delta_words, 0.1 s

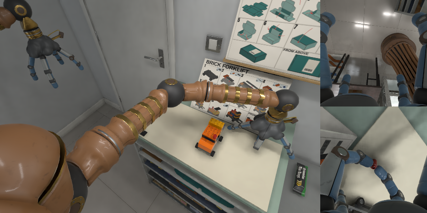R 413 726 425, 0 100 0, -62 0 -78, 11, tips 0 -15 163, 138 0 164, 0 16 163, -139 0 164. L -550 413 689, 0 100 0, 96 0 29, 195, tips 0 110 179, 110 0 179, 0 -110 179, -110 0 179. Base. Camera 748, -6 71 70, 100 9 0

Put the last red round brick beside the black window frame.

R right 0 close 11t500503498i493500505m500495497r503500502 L right 0 B500500500
